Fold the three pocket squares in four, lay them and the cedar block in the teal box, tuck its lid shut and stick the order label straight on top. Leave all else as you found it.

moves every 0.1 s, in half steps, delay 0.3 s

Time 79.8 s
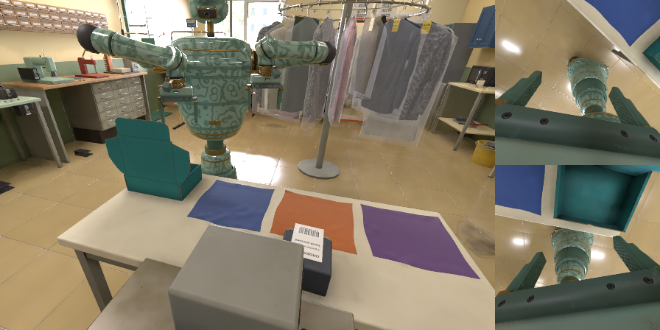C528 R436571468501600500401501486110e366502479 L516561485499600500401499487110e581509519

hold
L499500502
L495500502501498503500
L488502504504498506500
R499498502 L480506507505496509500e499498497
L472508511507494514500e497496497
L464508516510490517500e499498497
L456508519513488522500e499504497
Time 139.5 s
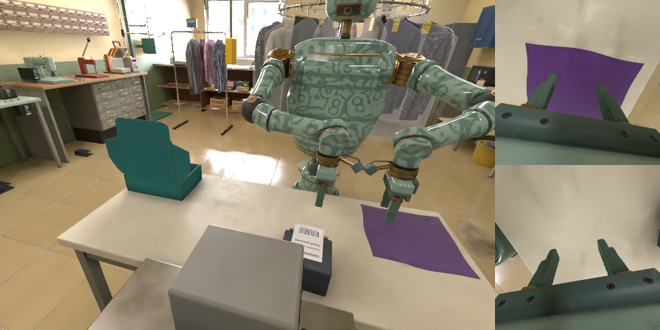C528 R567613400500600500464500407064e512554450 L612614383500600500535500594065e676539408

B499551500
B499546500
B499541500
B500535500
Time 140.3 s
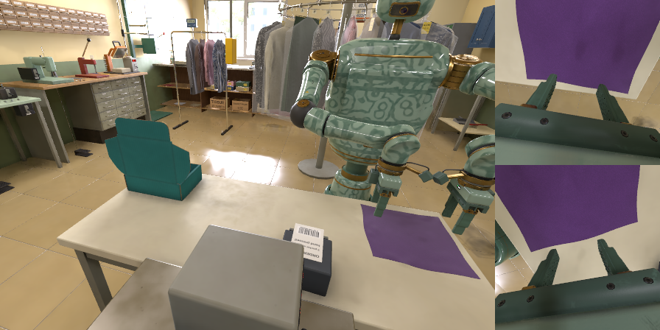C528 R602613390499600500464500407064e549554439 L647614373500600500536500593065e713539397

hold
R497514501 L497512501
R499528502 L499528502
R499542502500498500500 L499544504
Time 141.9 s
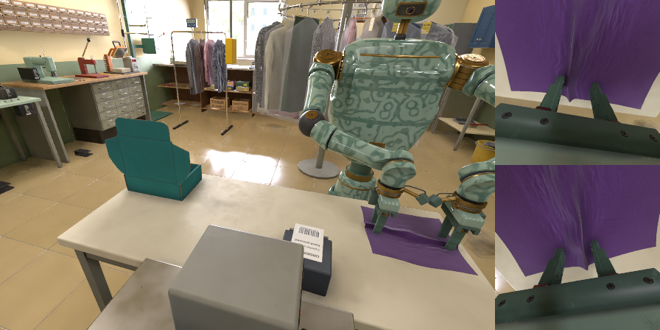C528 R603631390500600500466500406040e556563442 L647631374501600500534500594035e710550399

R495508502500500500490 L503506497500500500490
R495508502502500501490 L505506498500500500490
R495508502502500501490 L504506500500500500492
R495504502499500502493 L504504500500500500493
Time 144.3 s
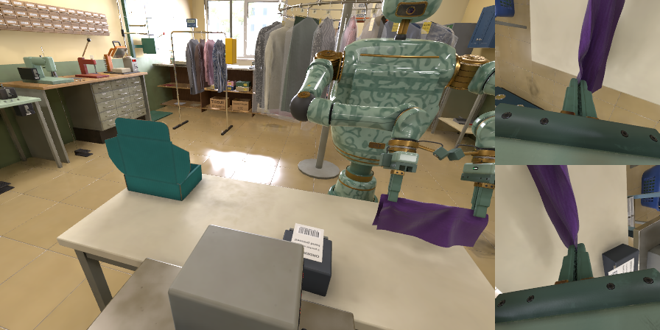C528 R598595377486591461469458415002e546547438 L643596361486591460531542585002e721535398

R504500501
L501500503
hold
R499500502
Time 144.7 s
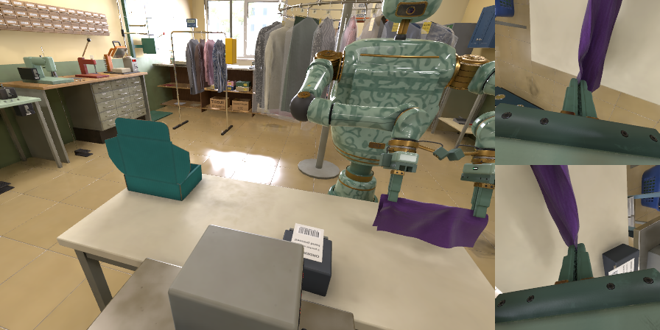C528 R598596377486591461469458415002e546547438 L643596361486591460531542585002e721535398

L500500500
hold
hold
hold
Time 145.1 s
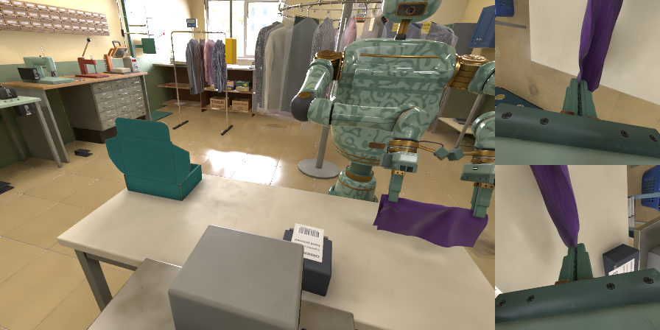C528 R598596377486591461469458415002e546548438 L643596361486591460531542585002e722536398

hold
hold
R500520500497500501500 L500520500
R500544500495500502500 L501544498497500501500
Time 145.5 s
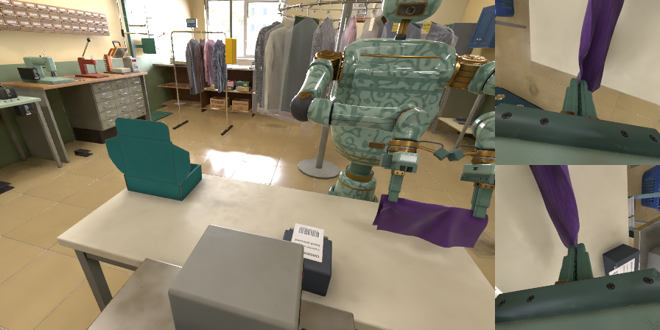C528 R598596377486591461469458415002e546548438 L643596361486591460531542585002e722536398

R501564503 L501566503495500502500e497532507
R504572512496500500500 L504572512495500502500
R512560539 L512558539
R524538565501500498500 L524538565502500501500
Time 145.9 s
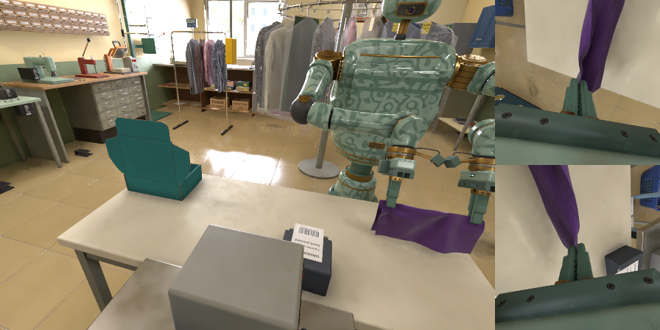C528 R598604377485590459469456415002e547552440 L643605361485590459531544585002e721540399

R529526578504500500500 L529526578504500500500
R529526578504500500500 L529528580505500498500
R526536575 L526536575
R524544570 L523544572
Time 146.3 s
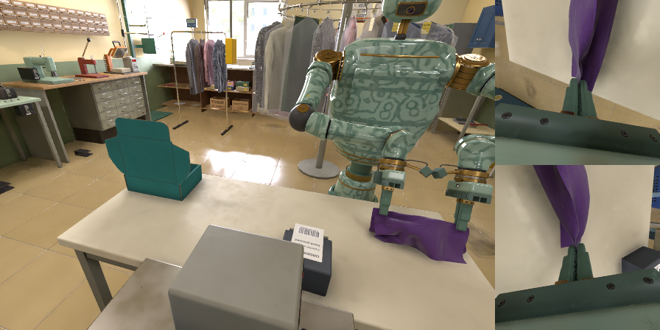C528 R603614389485590459469457415002e547559444 L647615373485590459531544585002e726545402

R524546570 L526546570
R525542568 L525542568498500499500
R520530557497500501500 L520530557497500501500e512522518
R515520543497500501520 L515520543497500501520
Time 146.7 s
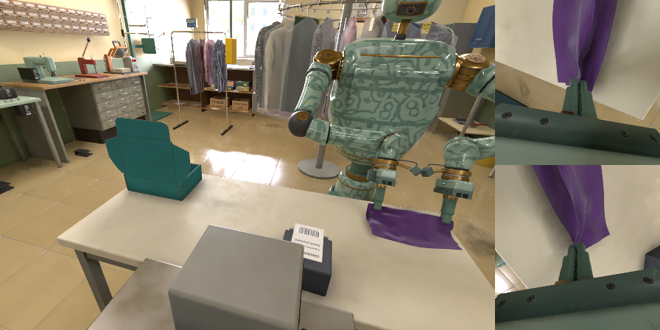C528 R608623405486591460469458415002e548566449 L653624388486591460531542585002e730551407

R509510527500500500500 L508510524500500500500
R505502515505500498500 L505504515505500498500
R504500517513500494500 L504498517513500494500
R508500523520500493500 L508498523520500493500
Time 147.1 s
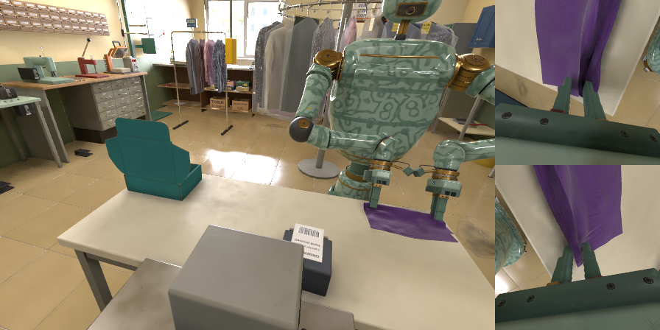C528 R612628414485590459469456415022e550572452 L656629398485590459531544584022e733555410

R511500528524500492500 L509500527524500492500
R509494525524500492508 L509494525525500491508
R503460510525500491500 L503460510525500491500
R493430495525504491500 L496430494524496492515
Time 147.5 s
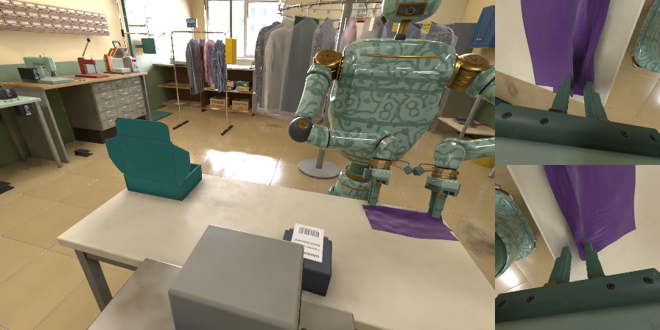C528 R613628419490595471467469411022e550571452 L658629402489595471532531589022e732553409

R475436488516526491500 L484436487520472497500
R459458490507548492503 L472460485514450501513
R449470493504560495500 L465474484510438502500
R448470495504562495500 L465478486507436503512
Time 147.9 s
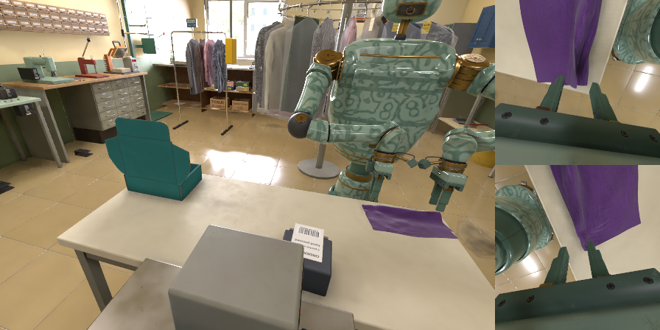C528 R612617419495599487459486410030e546564448 L657618402495599487526514596042e730546404

R451470494502562494500 L465482486507436503500
R451472494502562494503 L464488488509436504511
R450472495504562495500 L461492489507436503500
R450472495504562495500 L459494490506436502510
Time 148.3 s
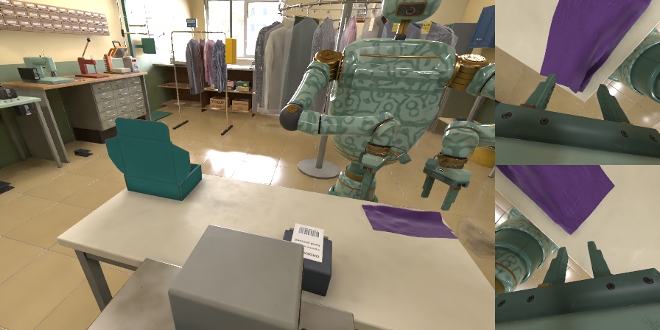C528 R601611418495600492423491437033e537558449 L649613399498600492479507598067e722544400

R451472494502562494500 L459498490504436501500
R451472494502560494503 L458502492504436500511
R451470494504560495500 L457508494504436500500
R453472494504560495500 L457512496504438501505
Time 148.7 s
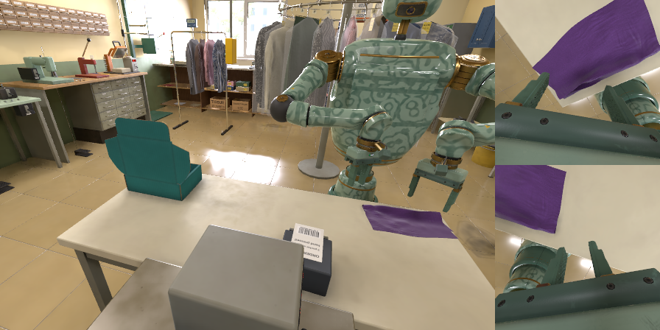C528 R590605416497600496402496478036e529551452 L641612397500600496436503577088e713543397

R462478493501548496500 L465512497504450501500
R474484496501534498500 L475508499502464501500
R486490499503518499500 L487504499502480501500
R496496500502506501500
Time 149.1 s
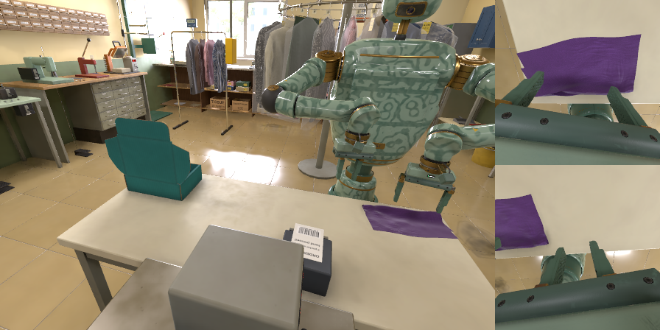C528 R580599415500600499403500523039e522544457 L631615396501600500408501539104e703543396

hold
hold
L502512501498496499500
L504526500498490499500
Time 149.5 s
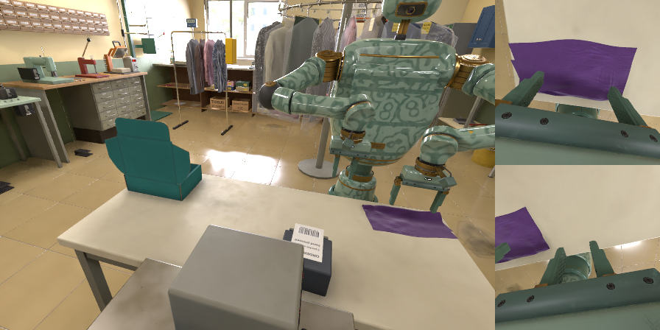C528 R579598415500600500404500528039e521543457 L630615396500600501406500534104e701544396

L506540500500484500500
L506546500499480502500
L507550503499480502500
L508548501500480500500
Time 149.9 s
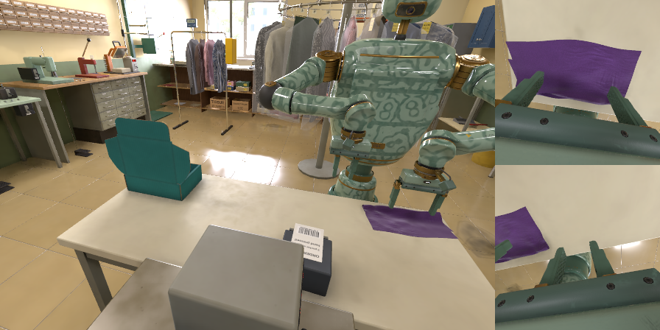C528 R579598415500600500404500528039e521543457 L631622396501600500403501525104e701547396

L506540500500484500500
L504528500500488500483
L503514499
L501510498500498500490
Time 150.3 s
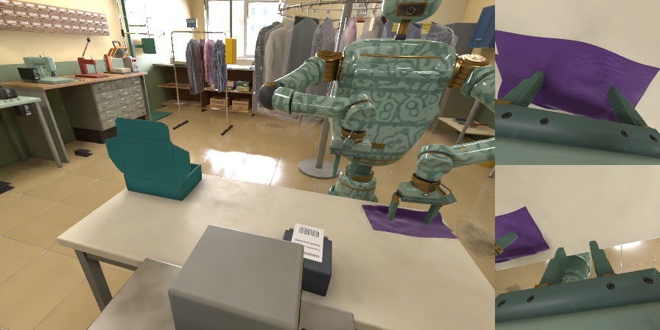C528 R579598415500600500404500528039e521543457 L632631395500600500401500512104e701552399

L500510500500500500490
L502510501502500501490
L503510503502500501490
L502510505500502500490
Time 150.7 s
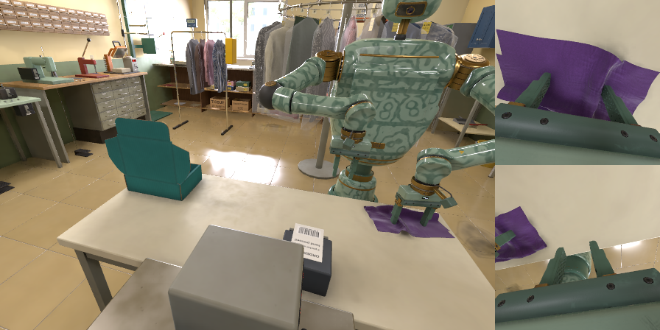C528 R579598415500600500404500528039e521543457 L632631395501600499400501510074e701553399

L502510507500502500490
L502510507502500501490
L502510505502500501490
L502510505502500501490
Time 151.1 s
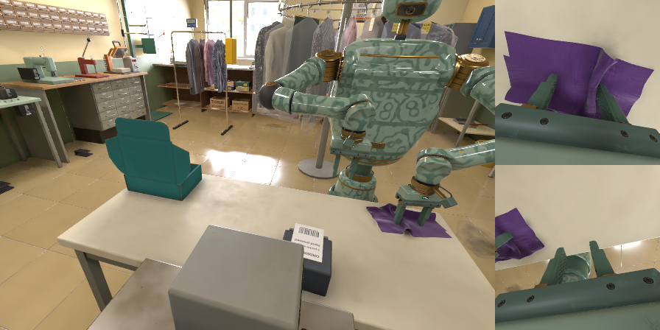C528 R579598415500600500404500528039e521543457 L632631395501600499401501510055e701553399

L502510507502500501490
L502510507502500501490
L502506505502500501490
L500504504502500501490
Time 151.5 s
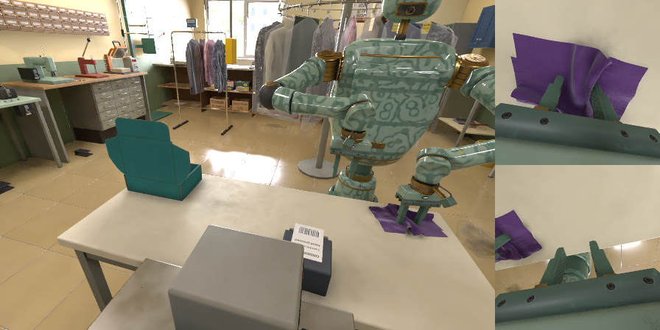C528 R579598415500600500404500528039e521543457 L632631396500600499400500510036e701553399

L500500504502502501490
L501498503502502501490
L502488501500500500490
L500480500500500500492
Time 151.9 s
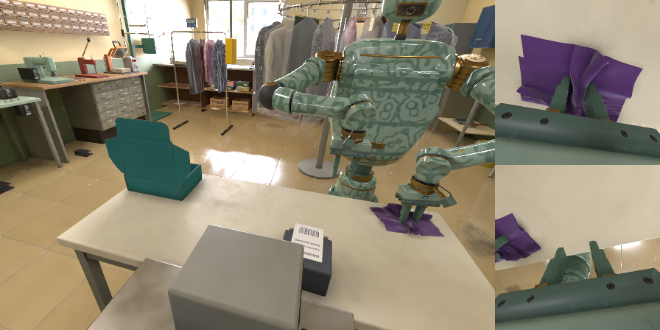C528 R579598415500600500404500528039e521543457 L632631396500600500401500510021e702553399

L499484502500500500495
hold
hold
hold
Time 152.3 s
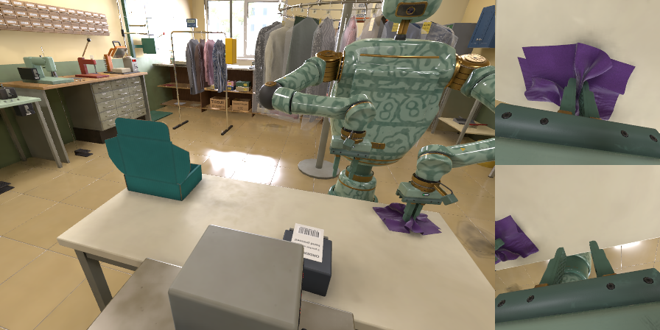C528 R579598415500600500404500528039e521543457 L632628396500600500401500510004e702551398

hold
L500476500
L500450500
L500426500
L504414500
L518414492500502500500
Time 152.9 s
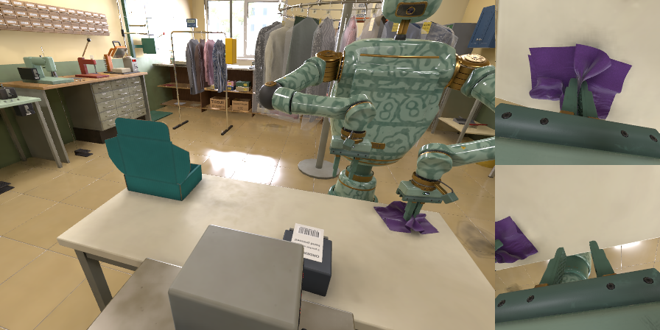C528 R579598415500600500404500528039e521543457 L632623396500600500401500510004e703548397

L536422486500506500500
L558440478500512500500
L575460469501516498500
L583476464501516498500
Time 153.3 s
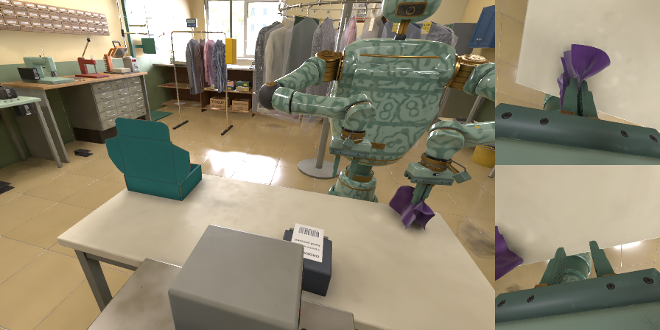C528 R579598415500600500404500528039e521543457 L635607395500600499401500511004e708537395

L580482465500516500500
L567488473500514500500
L549492480501510498500
L525496491
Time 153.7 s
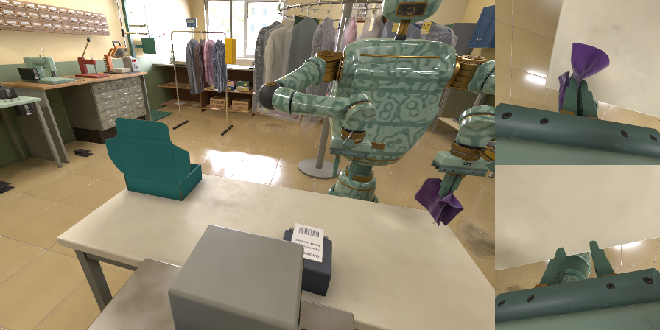C528 R579598415500600500404500528039e521543457 L653599387500600499403500524004e725532398

L508498497
hold
hold
hold
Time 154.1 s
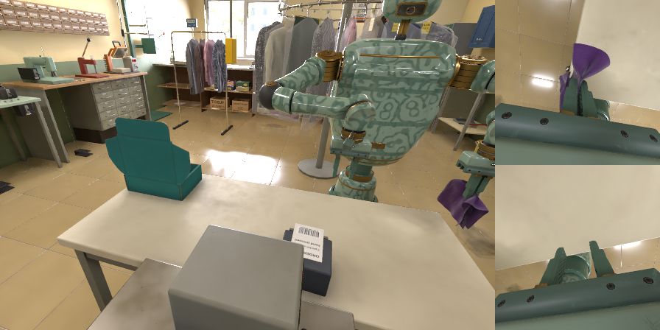C528 R579598415500600500404500528039e521543457 L659598384500600500404500528004e730532400

hold
hold
hold
B500497500
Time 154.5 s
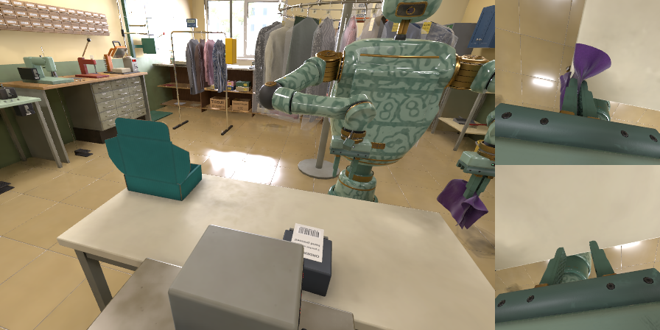C528 R579598415500600500404500528039e521543457 L659598384501600500404501528004e730531400

B500493500
B500488500
B500483499
B500478499
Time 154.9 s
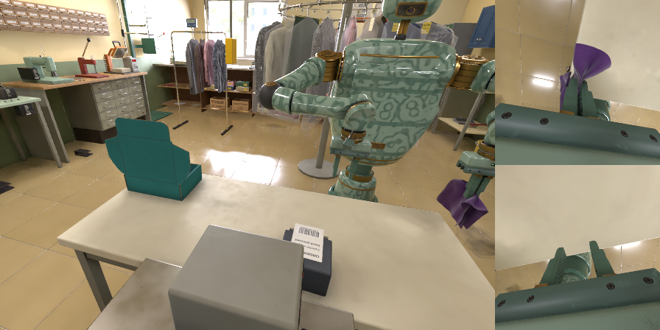C528 R578598415500600500404500528039e520543457 L659598384500600500404500528004e728532401

B500475500
B500471500
B500467499
B500463499
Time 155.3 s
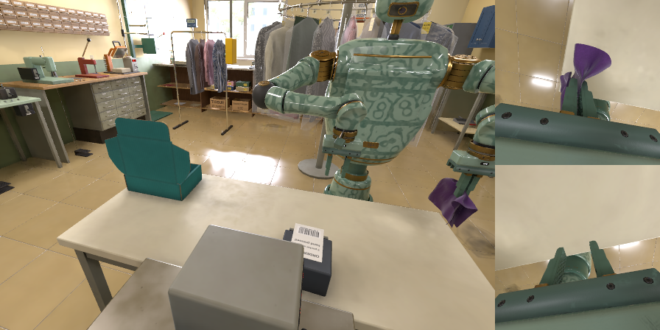C528 R569598417500600500404500528039e511543460 L649598387501600500404501528004e720532403

B500459499
B500456499
B500453499
B500450499
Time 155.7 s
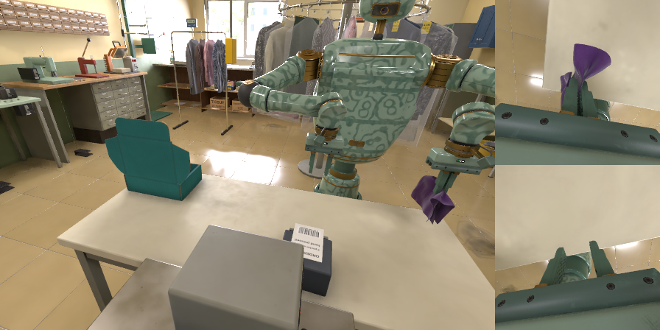C528 R554598422500600500404500528039e496543465 L634598391500600500404500529004e704532407

B501447499
B501445499
B500443499
B500441499
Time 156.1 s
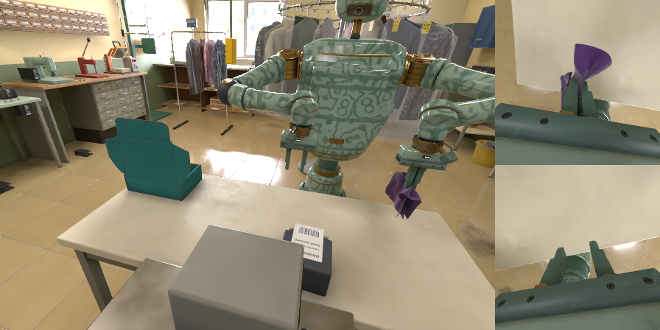C528 R536598427500600500404500529039e475543471 L616598397500600500404500529004e683532413

B500439499
B500438499
B500437499
B500436498
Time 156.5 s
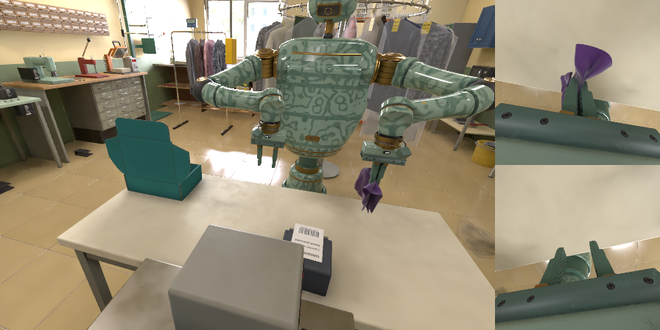C528 R508598436500600500404500529039e451543479 L588598405501600500404501529004e659532420

B500436498
B500436499
B500436499
B500437499
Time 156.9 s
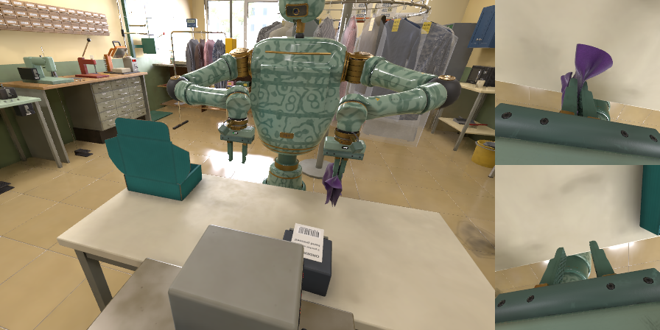C528 R481598444500600500404500530039e424543487 L561598412501600500404501530004e632532427

B500437499
B500438499
B500440498
B500442498
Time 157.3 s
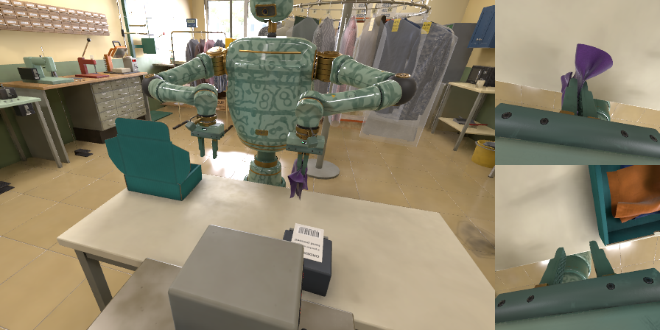C528 R455598452500600500405500530039e398543495 L535598420501600500405501530004e605532435

B500444499
B500446499
B500449499
B501451499
